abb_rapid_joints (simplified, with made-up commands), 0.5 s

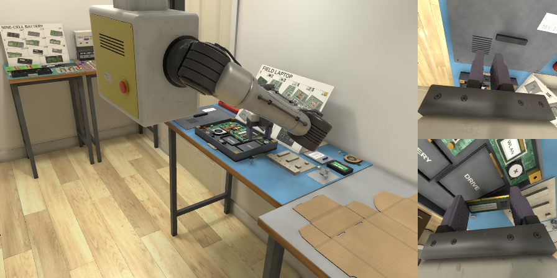R joints 56 22 -77 99 59 -94 8, 467 -48 74, 0 0 -100, 90 -43 0, 67. L joints 97 68 -122 111 83 -65 -51, 439 392 125, 0 0 -100, 100 -8 0, 15. Torso joints 377. Base. Camera -433 -840 624, 57 70 -44, 79 -62 3
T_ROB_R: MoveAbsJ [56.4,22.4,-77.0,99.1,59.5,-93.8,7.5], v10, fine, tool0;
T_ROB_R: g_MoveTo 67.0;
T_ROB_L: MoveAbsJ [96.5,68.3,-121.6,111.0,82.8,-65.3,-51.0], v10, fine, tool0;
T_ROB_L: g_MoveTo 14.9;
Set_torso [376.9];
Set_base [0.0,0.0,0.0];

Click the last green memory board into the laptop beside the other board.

T_ROB_R: MoveAbsJ [60.4,7.0,-80.8,78.7,60.1,-89.2,-15.2], v300, fine, tool0;
T_ROB_R: g_MoveTo 62.2;
T_ROB_L: MoveAbsJ [96.5,68.3,-121.6,111.1,82.8,-65.1,-50.9], v10, fine, tool0;
Set_base [0.1,0.0,0.0];
